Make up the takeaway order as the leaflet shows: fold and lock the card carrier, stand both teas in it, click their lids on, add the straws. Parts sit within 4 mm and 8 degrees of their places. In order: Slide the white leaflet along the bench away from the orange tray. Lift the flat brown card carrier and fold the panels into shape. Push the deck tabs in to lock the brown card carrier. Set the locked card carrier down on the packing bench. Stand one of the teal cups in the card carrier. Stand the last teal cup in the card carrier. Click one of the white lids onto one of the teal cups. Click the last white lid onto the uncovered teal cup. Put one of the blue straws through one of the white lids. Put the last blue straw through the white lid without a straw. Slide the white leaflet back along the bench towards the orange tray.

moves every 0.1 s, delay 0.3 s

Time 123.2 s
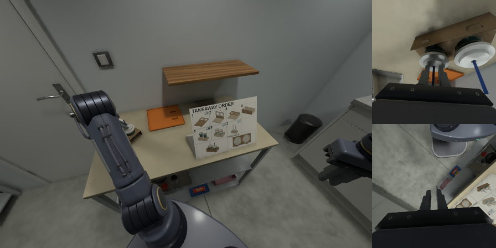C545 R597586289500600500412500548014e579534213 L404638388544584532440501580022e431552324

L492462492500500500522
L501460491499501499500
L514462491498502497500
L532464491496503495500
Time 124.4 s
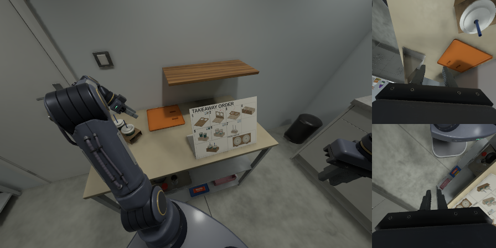C545 R597586289500600500412500548014e579534213 L439606379561578514452523584044e440538307

L558499491494505493500
L559500491494505492500
L558501491494505492500
L557503491493505493500
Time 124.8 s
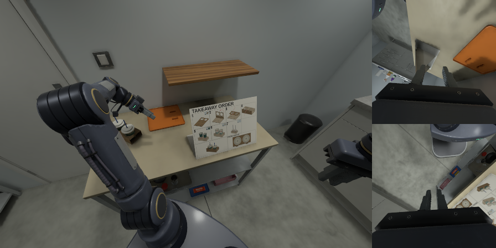C545 R597586289500600500412500548014e579534213 L460606377569573503460535585044e442537304

L555505491494505493500e510501511
L545504492495504494500
L532504494496502496500
L517502496498501497500
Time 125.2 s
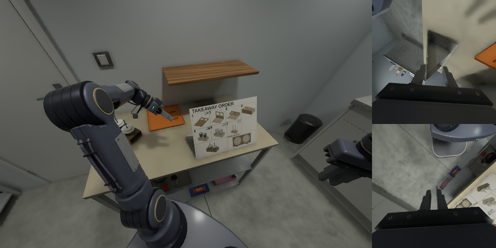C545 R597586289500600500412500548014e579534213 L484608374576565492470546583044e444537307

L506500498
hold
hold
hold
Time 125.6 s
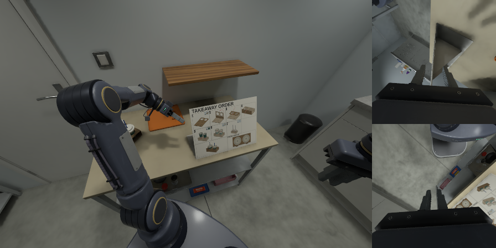C545 R597586289500600500412500548014e579534213 L493609372578561488474550582044e446538310

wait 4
L499500500
hold
hold
hold
L508505497
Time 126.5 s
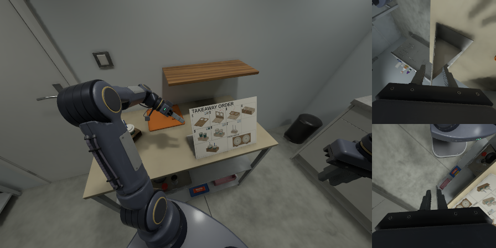C545 R597586289500600500412500548014e579534213 L492609373578561488474550582044e446538310

L516511496
L523517495
L526520494
L528521494
L526519494
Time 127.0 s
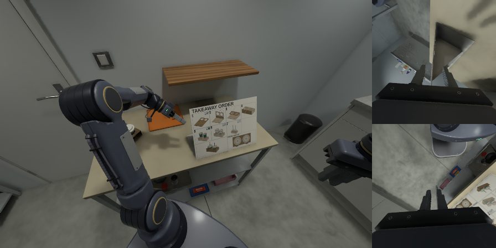C545 R597586289500600500412500548014e579534213 L496612372578561488474550582044e447538311

L521515495
L515512496
L508506498
hold
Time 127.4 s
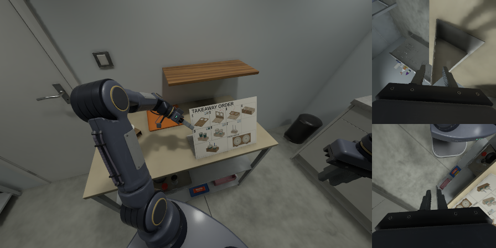C545 R597586289500600500412500548014e579534213 L507621370578561488474550582044e450540315

hold
L500499499500500500460
L500499499500500500460
L500500499500500500460
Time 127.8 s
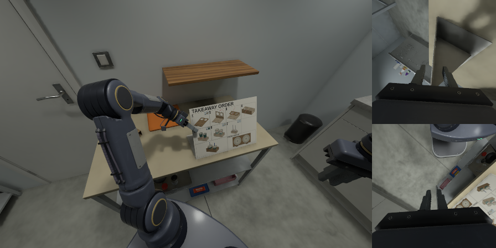C545 R597586289500600500412500548014e579534213 L511623370578561488474550582044e450540316

hold
L499499499500500500462
hold
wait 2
L500500499
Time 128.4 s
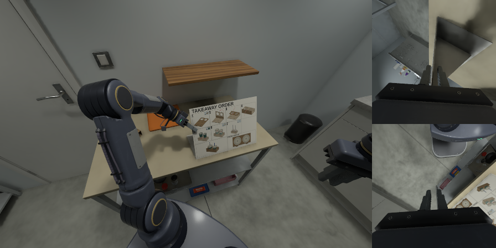C545 R597586289500600500412500548014e579534213 L511623370578561488474550582003e450540316

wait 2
L489500496
L477500492
L464500489
L457500486
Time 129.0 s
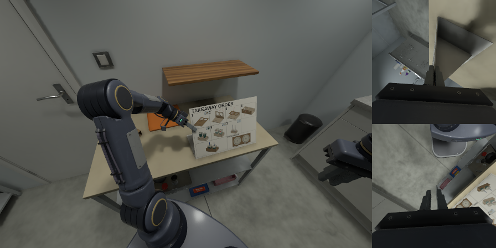C545 R597586289500600500412500548014e579534213 L509623369578561488474550583003e450540316

L451500485
L448500484
L448500484
L448500483
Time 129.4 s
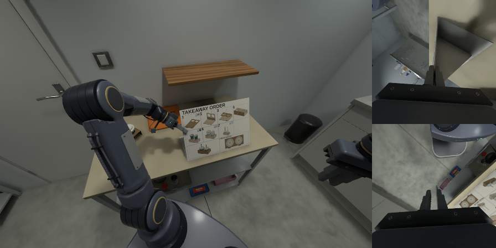C545 R597586289500600500412500548014e579534213 L491623363578561488474550582003e445538310

L448500483500499500500
L450500484
L451500485
L456500486
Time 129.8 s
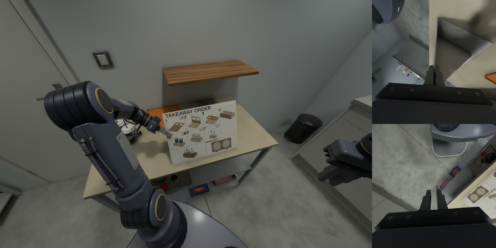C545 R597586289500600500412500548014e579534213 L472623358578561488474550582003e442538306

L464500488
L475500492500500500527
L486499495
hold
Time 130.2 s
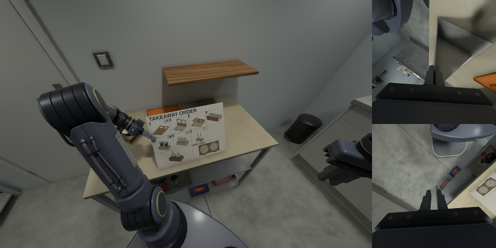C545 R597586289500600500412500548014e579534213 L453623351578561488473550582003e439538306

hold
hold
hold
hold
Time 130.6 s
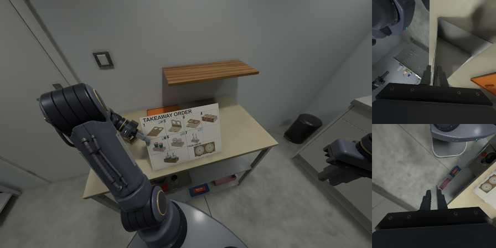C545 R597586289500600500412500548014e579534213 L451623351578561488473550582029e439539307

hold
L491492501
L481485503
L473479503
L472478503
L473478503
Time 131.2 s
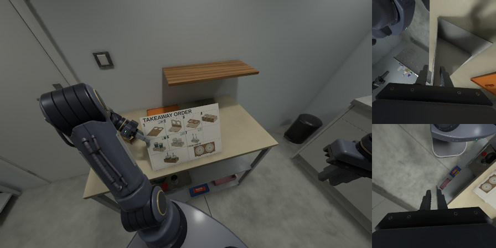C545 R597586289500600500412500548014e579534213 L449621351578561488473550582030e439539307

L479483503
L488490501
hold
L500499499
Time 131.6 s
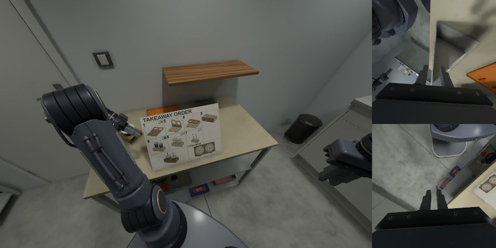C545 R597586289500600500412500548014e579534213 L437612353578561488473550582030e437540308

hold
hold
hold
hold
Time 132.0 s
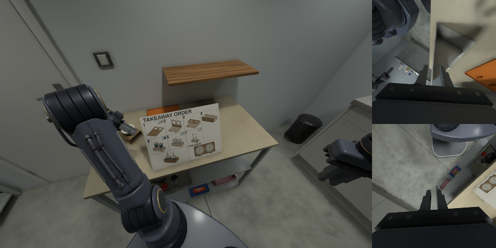C545 R597586289500600500412500548014e579534213 L436611353578561488473550582030e437540309

hold
hold
hold
hold
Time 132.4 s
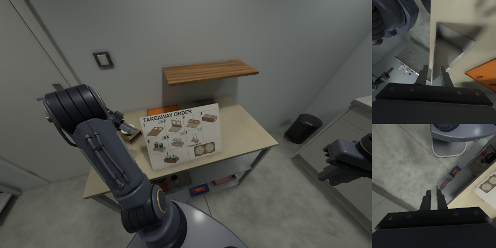C545 R597586289500600500412500548014e579534213 L436611353578561488473550582030e437540309

hold
hold
hold
hold
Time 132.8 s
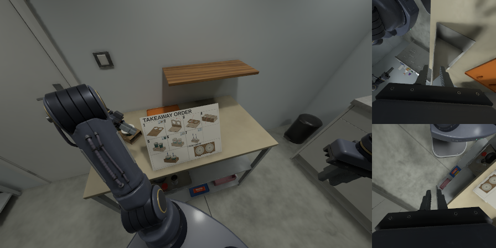C545 R597586289500600500412500548014e579534213 L436611353578561488473550582030e437540309

done
